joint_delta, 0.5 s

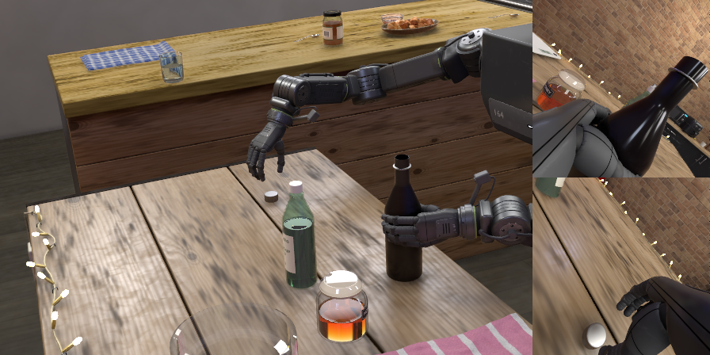R joints 59 47 -49 86 62 -68 9, 626 -263 71, 0 0 -100, 94 34 0, 47, tips 13 10 105, 18 69 106, 3 70 105, -10 69 102, -23 70 92. L joints 8 47 -14 115 62 -21 74, 545 181 129, 34 -93 -11, -94 -34 0, 59, tips 14 2 105, 17 -70 105, 3 -70 106, -11 -72 102, -24 -74 92. Torso joints 798. Camera 1202 1272 761, -32 -86 -39, -92 37 -7

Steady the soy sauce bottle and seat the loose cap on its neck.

R451485490471474562488497t500501500i500497500m500498500r500499500l500499500 L500500499499502501500485t495465499i500522496m500514496r500506500l502504501
